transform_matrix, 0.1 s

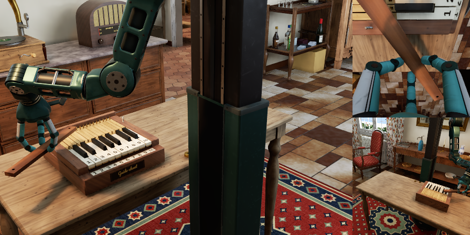R 338 -307 149, 0 0 -100, 42 91 0, 38, tips 0 -27 152, 29 17 153, -19 11 153. Base. Camera 577 787 680, -51 -76 -40, -82 57 -3
matrix: -0.906 0.424 -0.004 0.338 0.424 0.906 -0.001 -0.307 0.003 -0.003 -1.000 0.149; gripper: 0.038; thumb: 0.000 -0.027 0.152; index: 0.029 0.017 0.153; middle: -0.019 0.011 0.153
base: 0.000 0.000 0.000

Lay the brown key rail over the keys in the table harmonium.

matrix: -0.902 0.431 -0.004 0.339 0.431 0.902 0.007 -0.308 0.006 0.004 -1.000 0.149; gripper: 0.024; thumb: 0.000 -0.026 0.152; index: 0.023 0.013 0.151; middle: -0.015 0.008 0.151
base: 0.000 0.000 -0.092
